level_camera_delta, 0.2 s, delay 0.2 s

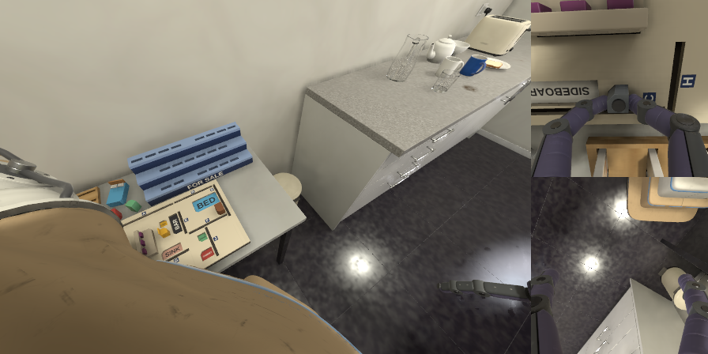R 392 384 14, 0 100 0, -88 0 48, 126, tips 0 -74 146, 0 74 147. L -469 629 139, 1 100 3, 53 2 -85, 15, tips 0 15 145, 0 -17 146. Base. Head 29 52. Camera 664, 0 79 62, 100 0 0

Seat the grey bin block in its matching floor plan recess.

R500500500t500500500i500500500 L499492500500500500485t500475487i500539476 B500500500 E499500
